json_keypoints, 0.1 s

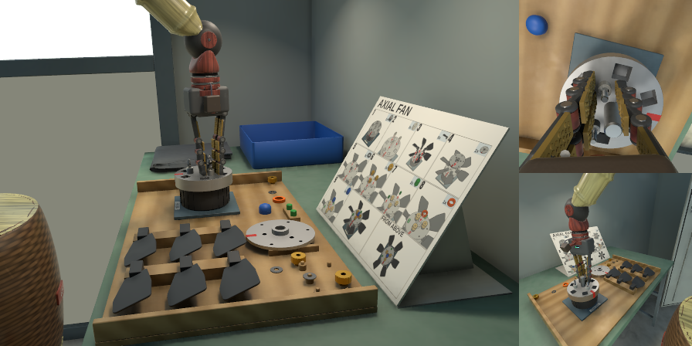R 541 91 121, -1 -1 -100, -98 -20 1, 23. Base. Camera 416 -909 387, 23 93 -28, 97 -24 -3
{"arm": {"points": [542.2, 91.9, 241.0, 562.2, 95.3, 120.8, 520.2, 86.5, 121.3]}, "base": [0.0, 0.0, 0.000]}

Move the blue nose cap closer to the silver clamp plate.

{"arm": {"points": [542.8, 91.0, 254.7, 562.9, 94.4, 134.5, 520.9, 85.6, 134.9]}}
